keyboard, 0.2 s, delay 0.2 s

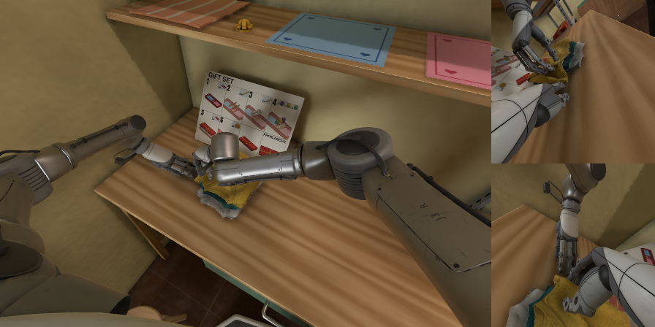R -145 633 508, -2 100 2, -68 -3 74, 32, tips 14 25 135, 24 72 136, 7 74 135, -11 74 131. L -308 706 560, 1 100 9, -99 0 13, 40, tips 30 -105 101, 29 -155 105, 4 -165 110, -19 -156 106. Base. Head 16 49. Camera 696, 0 75 66, 100 0 0

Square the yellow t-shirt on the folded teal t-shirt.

R> r1 s1 x17 thumb 0 3 -1 index 0 -4 -1 middle 0 -3 0 ring 0 -3 0 L> x1
